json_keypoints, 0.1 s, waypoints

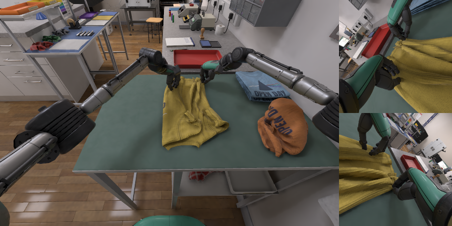R 704 -178 926, 15 3 -99, 75 65 14, 0, tips 11 46 122, 17 56 126, 4 56 127, -13 48 122, -27 50 110. L 670 -18 919, 4 -3 -100, -77 63 -5, 10, tips 15 -34 124, 21 -59 125, 4 -60 126, -12 -60 122, -28 -62 109. Base. Head 0 42. Camera 124 0 1325, 68 0 -74, 0 -100 0
{"right": {"points": [686.1, -181.7, 1044.6, 696.5, -184.0, 924.7, 711.5, -171.1, 927.4], "thumb": [11.3, 45.5, 121.7], "index": [17.1, 55.8, 125.8], "middle": [3.8, 56.4, 126.7], "ring": [-12.6, 47.8, 122.0], "little": [-27.1, 49.7, 109.5]}, "left": {"points": [665.0, -14.4, 1039.0, 658.3, -8.4, 918.4, 681.7, -27.7, 920.0], "thumb": [15.2, -34.1, 123.6], "index": [21.4, -59.2, 125.0], "middle": [4.0, -59.7, 125.7], "ring": [-12.4, -60.0, 121.6], "little": [-27.8, -61.6, 109.0]}, "base": [0.0, 0.0, 0.000], "head": [-0.001, 0.732]}

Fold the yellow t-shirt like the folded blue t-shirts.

{"right": {"points": [686.4, -187.6, 1043.5, 696.9, -191.1, 923.6, 711.8, -178.0, 926.2], "thumb": [19.0, 68.4, 110.6], "index": [19.4, 36.8, 117.6], "middle": [4.8, 44.3, 120.6], "ring": [-12.6, 47.7, 122.1], "little": [-27.0, 49.6, 109.5]}, "left": {"points": [665.1, -14.8, 1037.9, 658.3, -8.6, 917.3, 681.6, -27.8, 918.7], "thumb": [15.7, -33.6, 123.6], "index": [20.8, -59.6, 125.6], "middle": [4.1, -58.7, 125.2], "ring": [-12.4, -57.5, 121.6], "little": [-27.8, -59.7, 109.0]}, "base": [0.3, -0.7, 0.000], "head": [-0.001, 0.748]}
